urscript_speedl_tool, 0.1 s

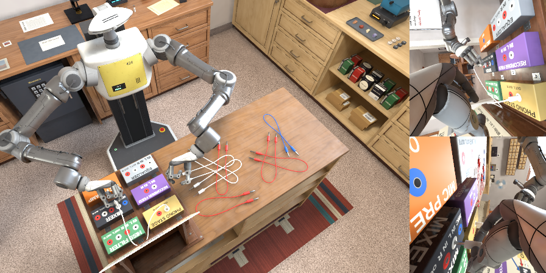R -360 1196 445, 51 57 -64, 82 -12 56, 1, tips 18 37 122, 19 62 124, 7 48 70, -11 46 62. L -93 1100 494, -11 59 -80, 99 1 -13, 12, tips 16 -31 122, 18 -71 123, 7 -47 80, -11 -43 71. Base. Camera 1288, 1 83 55, 100 -2 0

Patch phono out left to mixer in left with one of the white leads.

speedl(in_tool([0.031, -0.009, 0.016, 0.00, 0.00, 0.00]), a=5) # right
rq_move(254) # right
set_thumb([0.001, 0.015, -0.011]) # right
set_index([0.001, -0.023, -0.013]) # right
set_middle([0.000, -0.001, -0.013]) # right
set_ring([0.000, 0.000, -0.013]) # right
speedl(in_tool([0.000, 0.000, 0.000, 0.00, 0.00, 0.00]), a=5) # left
rq_move(226) # left
set_thumb([0.000, 0.000, 0.000]) # left
set_index([0.000, 0.000, 0.000]) # left
set_middle([0.000, 0.000, 0.000]) # left
set_ring([0.000, 0.000, 0.000]) # left
set_base([0.000, 0.000, 0.00])
